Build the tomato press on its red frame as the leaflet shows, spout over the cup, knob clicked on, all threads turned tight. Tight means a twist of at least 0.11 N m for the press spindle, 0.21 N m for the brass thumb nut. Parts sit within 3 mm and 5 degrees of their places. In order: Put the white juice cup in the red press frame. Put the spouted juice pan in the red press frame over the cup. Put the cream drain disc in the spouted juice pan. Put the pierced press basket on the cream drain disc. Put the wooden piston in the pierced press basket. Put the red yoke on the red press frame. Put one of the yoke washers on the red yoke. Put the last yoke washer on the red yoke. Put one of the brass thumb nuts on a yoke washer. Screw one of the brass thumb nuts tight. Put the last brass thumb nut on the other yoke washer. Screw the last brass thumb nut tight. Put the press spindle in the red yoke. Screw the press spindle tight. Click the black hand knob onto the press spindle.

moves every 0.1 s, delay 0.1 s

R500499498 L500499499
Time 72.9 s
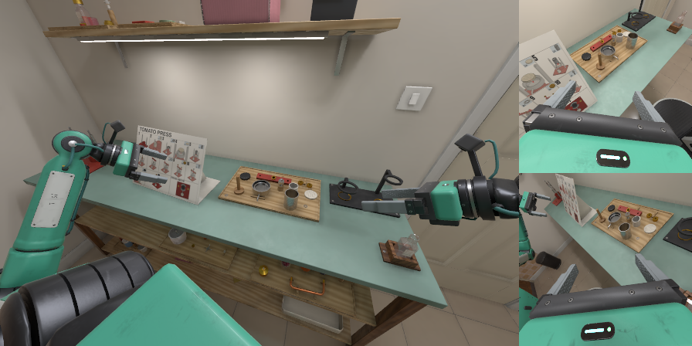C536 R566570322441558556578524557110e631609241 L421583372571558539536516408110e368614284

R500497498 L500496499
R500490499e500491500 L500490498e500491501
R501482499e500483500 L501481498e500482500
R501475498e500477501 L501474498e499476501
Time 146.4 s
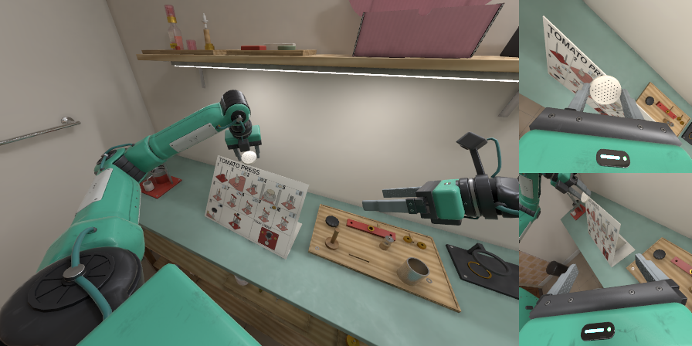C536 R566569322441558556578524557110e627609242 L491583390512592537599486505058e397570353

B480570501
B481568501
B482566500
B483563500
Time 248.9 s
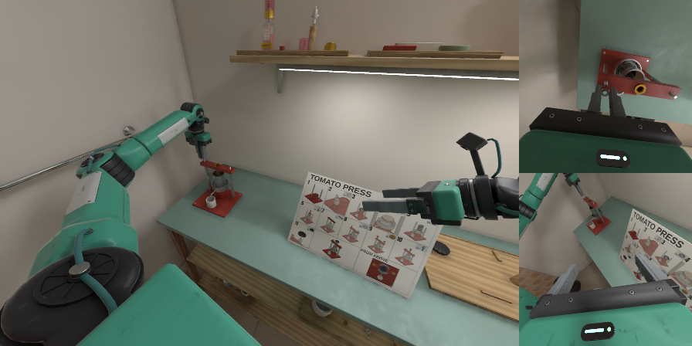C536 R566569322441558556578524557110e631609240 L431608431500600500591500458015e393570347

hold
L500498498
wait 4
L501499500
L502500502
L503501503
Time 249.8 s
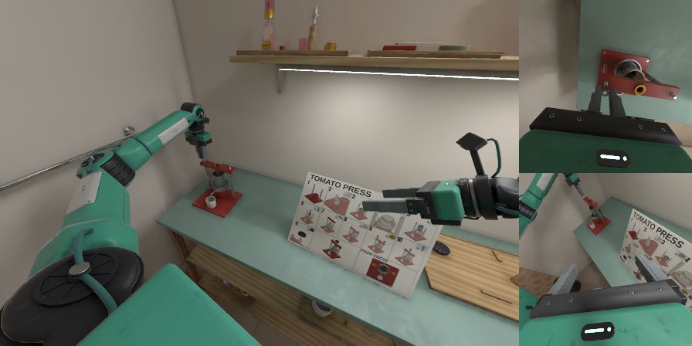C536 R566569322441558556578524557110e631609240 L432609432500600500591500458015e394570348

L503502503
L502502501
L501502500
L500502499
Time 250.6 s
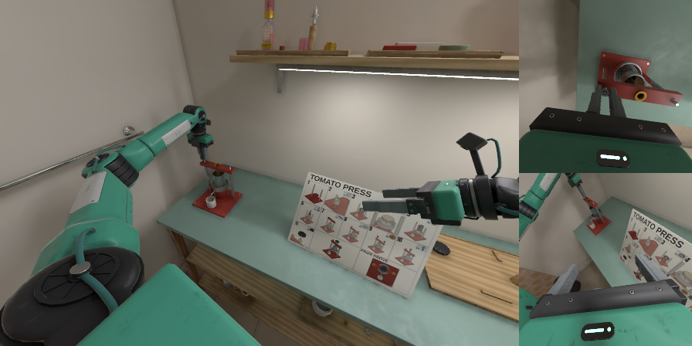C536 R566569322441558556578524557110e631609240 L432612433500600500591501458015e395571348

L500504498
L501503499
L501503499
L500502498
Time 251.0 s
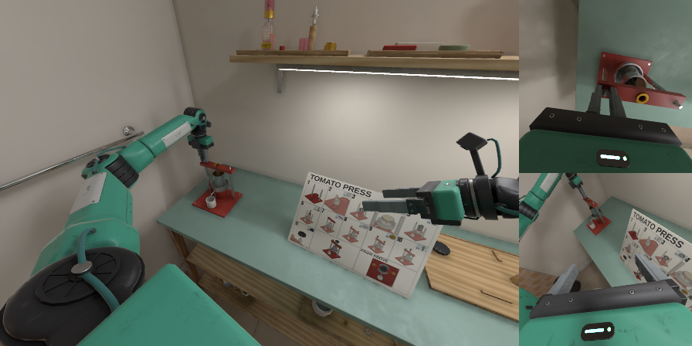C536 R566569322441558556578524557110e631609240 L433614433500600500591500458015e395572348

L500500498
hold
hold
L500498499500500500510
L500498498500500500509
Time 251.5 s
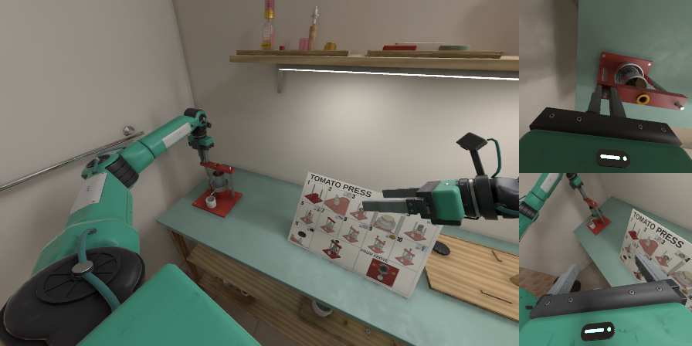C536 R566569322441558556578524557110e631609240 L432615433500600500591500458019e395572348

hold
hold
L500499499
hold
hold
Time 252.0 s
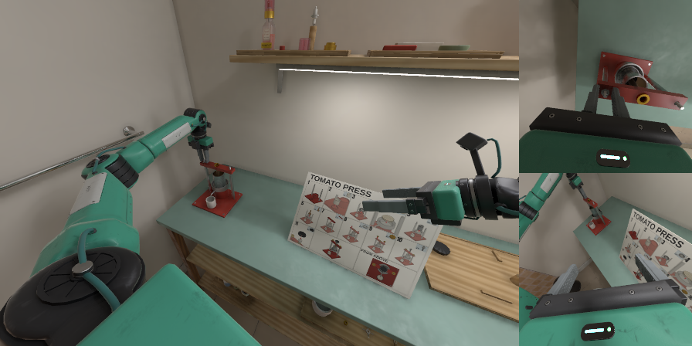C536 R566569322441558556578524557110e631609240 L432615433500600500591500458024e395572348

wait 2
L501488498
L501477498
L501472497502500500500
L502473495504500500500
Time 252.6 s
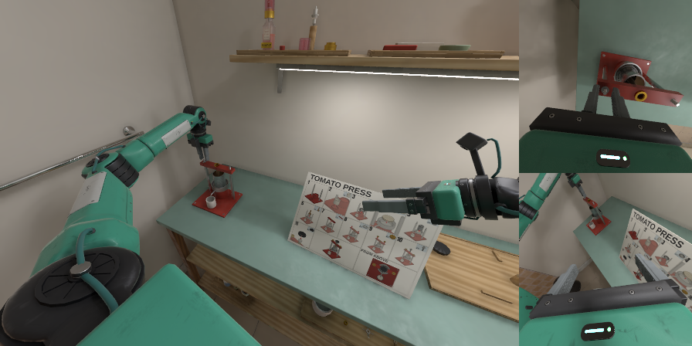C536 R566569322441558556578524557110e631609240 L433609433500600500591500458024e395570348

L506476494509500501500
L511479492514500501500
L514483491517500501500
L516487491517500501500
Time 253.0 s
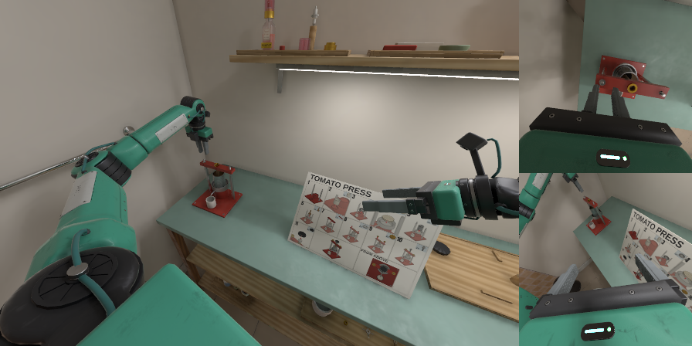C536 R566569322441558556578525557110e631609240 L436600431499599516591508458024e388568343

L518491491517500501500
L519493491516500500500
L518495490512500499500
L516496490507501499500
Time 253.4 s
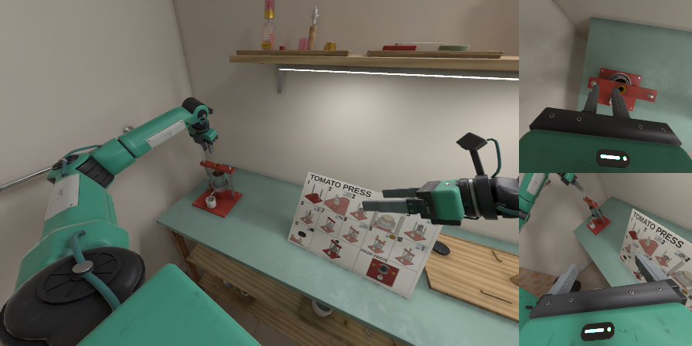C536 R566569322441558556578525557110e631609240 L443597428498592539590518462024e382567339

L511498493503501499500
L507499496
hold
L501498498
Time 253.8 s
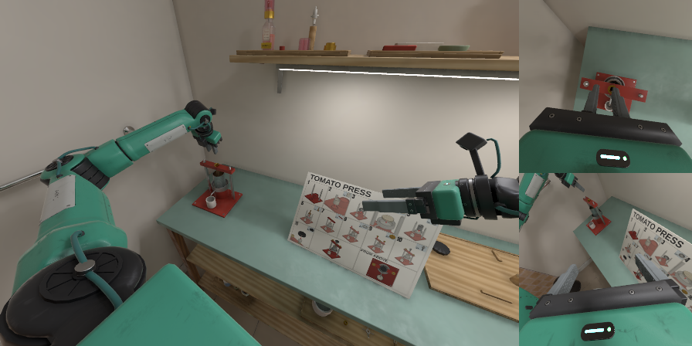C536 R566569322441558556578525557110e631609240 L447596426499590543590519462024e382567338

hold
L500498498501500500500
hold
hold
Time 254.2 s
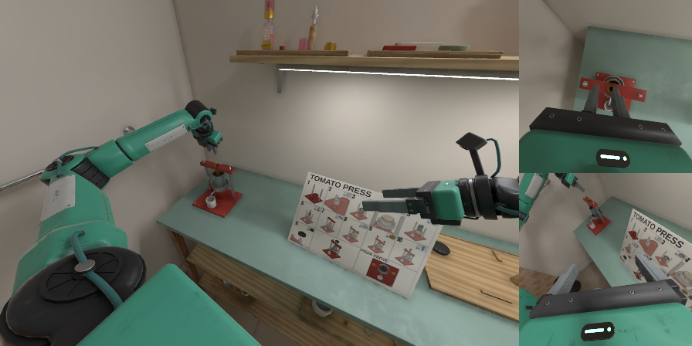C536 R566569322441558556578524557110e631609240 L447596425499590543590519462024e382567338

hold
B501497500
B503491500
B505484500
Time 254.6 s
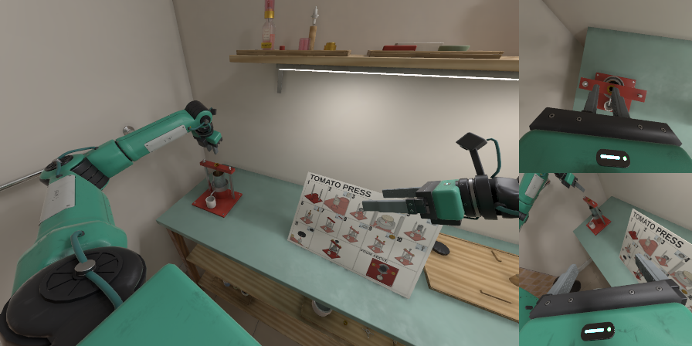C536 R566569322441558556578524557110e632609240 L448596425499590543590519462024e383567338

B506477500
B508471500
B510465500
B512459499
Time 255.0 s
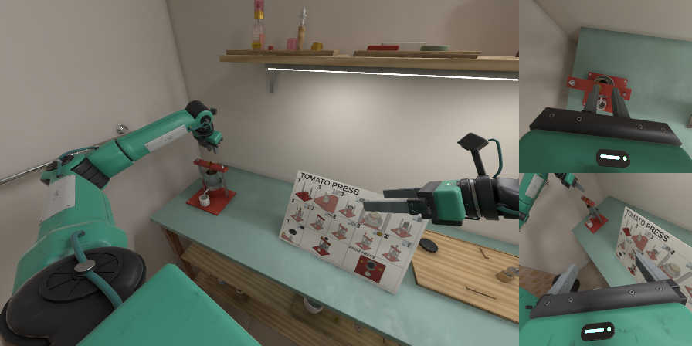C536 R567569322441558556578524557110e631609240 L448596425499590543590519462024e383567338

B514454499
B515449500
B516444500
B518440499
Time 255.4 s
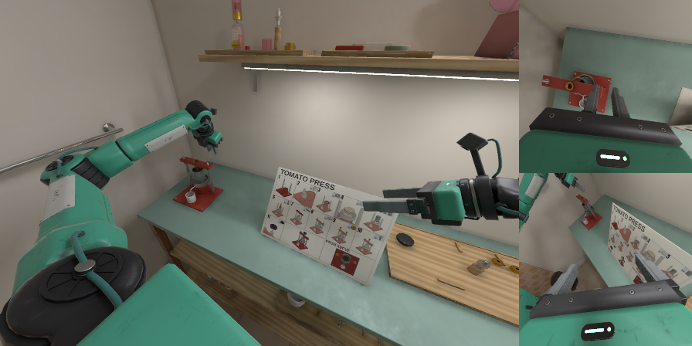C536 R567569322441558556578525557110e631609240 L448596425499590543590519462024e382567338

B519437499
B519434499
B520431499
B521429499
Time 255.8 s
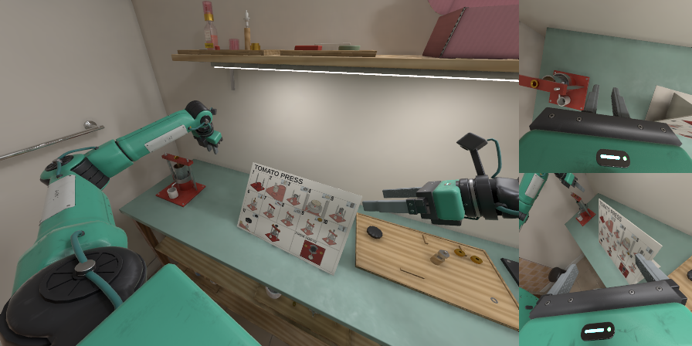C536 R566569322441558556578524557110e631609240 L447596425499590543590519462024e382567338

B521428500
B521428500
B521428499
B521429499
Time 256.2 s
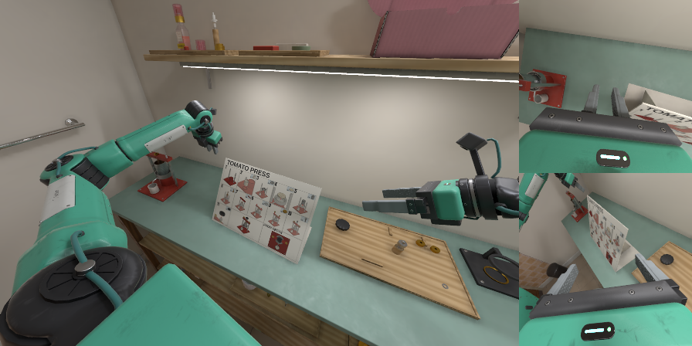C536 R566569322441558556578525557110e631609240 L447596426499590543590519462024e382567338

B520431499
B520433499
B519435499
B518438500
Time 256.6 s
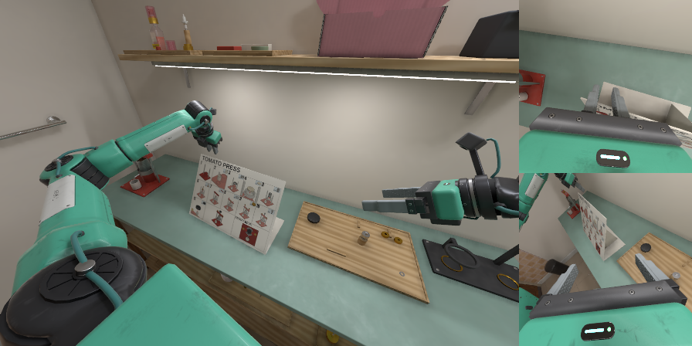C536 R566569322441558556578525557110e630609241 L447596426499590543590519462024e382567338

B517443500
B516447500
B514452499
B512457499
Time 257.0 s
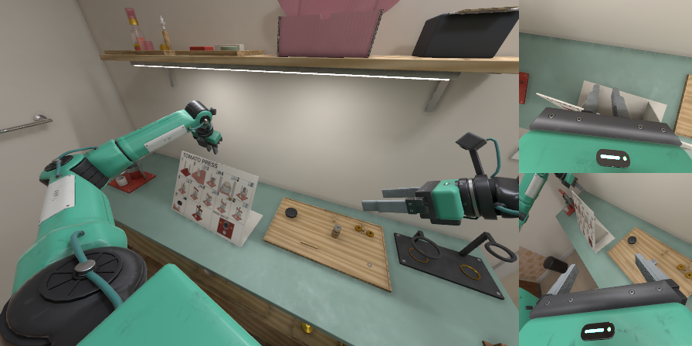C536 R566569322441558556578525557110e630609241 L447596426499590543590519462024e381567338

B511463500
B510468500
B508475500
B505482500
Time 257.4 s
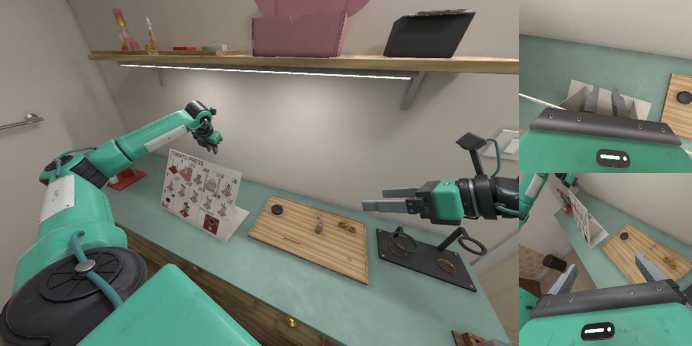C536 R566569322441558556578525557110e630609241 L447596426499590543590520462024e381567338

B503488500
hold
hold
hold
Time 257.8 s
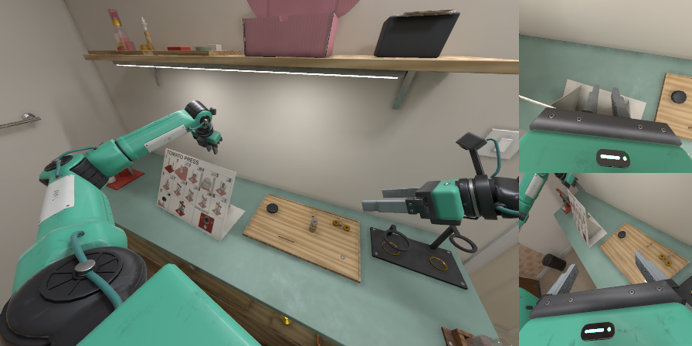C536 R566569322441558556578524557110e630609241 L447596426499590543590519462024e381567338

hold
hold
hold
hold
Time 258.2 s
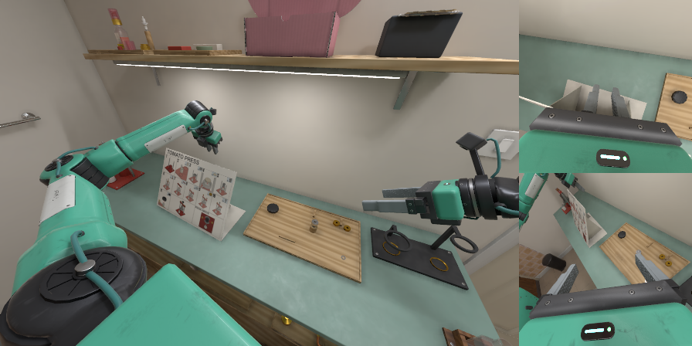C536 R566569322441558556578525557110e630609240 L447596425499590543590519462024e382567338

hold
L506499495
L514500490500500499500
L527501483499501498500
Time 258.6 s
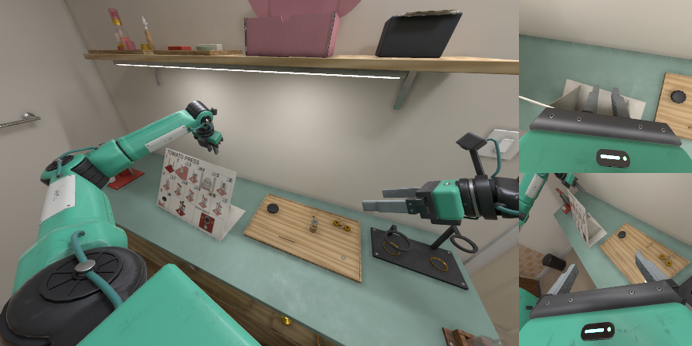C536 R566569322441558556578524557110e631609240 L450596424499590543591519462024e383567339

L538503478499502497500
L545506474499502497500
L547509473499502497500
L548512473498502497500
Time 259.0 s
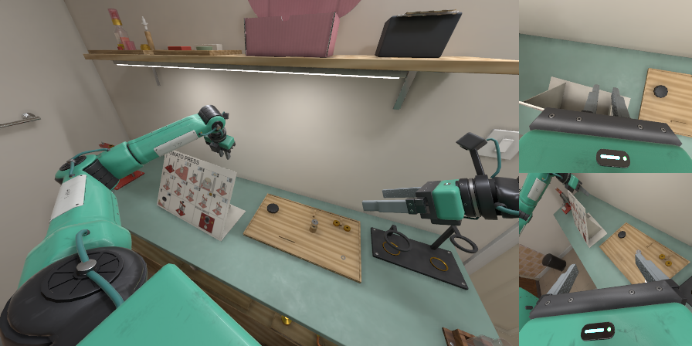C536 R566569322441558556578525557110e630609240 L467599414504591542590514459024e388570343

L548513473498502496500
L548514473498502496500
L547514473498502496500
L547515473498502497500e527513515
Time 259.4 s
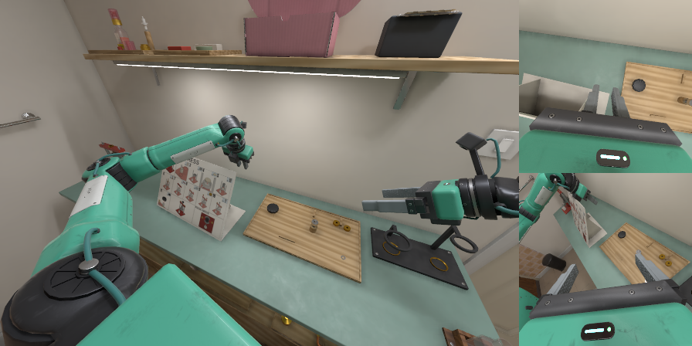C536 R566569322441558556578525557110e630609241 L487605403511591539590508456024e397576349

L547516474498502497500e529512515
L547517474499502496500
L547517474499503496503
L546518473498503497500
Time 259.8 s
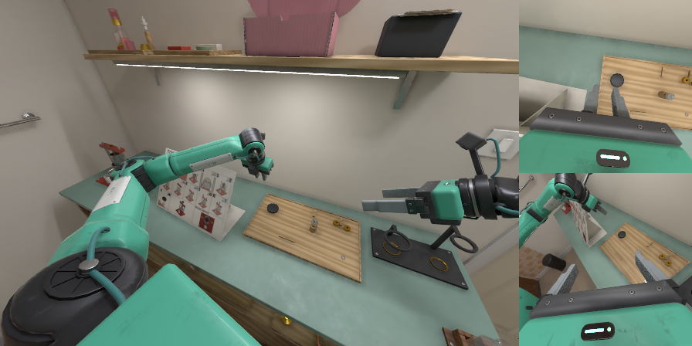C536 R566569322441558556578525557110e630609241 L507613393516592537588503453027e409582354

L546519473498502497500
L546519473498502496500
L546519473498503496500
L545519474498503497500
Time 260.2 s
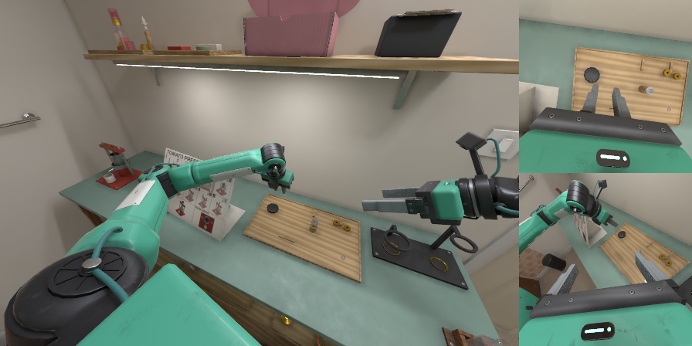C536 R566569322441558556578524557110e630609241 L527621382522592533587497450027e423589358

L544520473498502497503
L544520473498502497500
L543520472497502498500
L542521471494502501500e544514499
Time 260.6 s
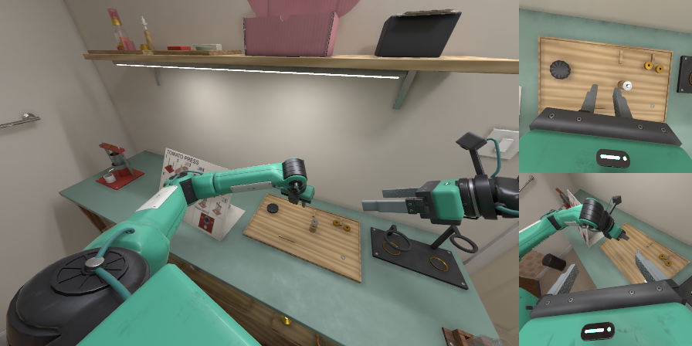C536 R566569322441558556578524557110e630609241 L545630371526592529585492448030e440597359

L541522470491502504500e549511498
L540523469489501508500
L538523468488501510500
L537523467488501512500
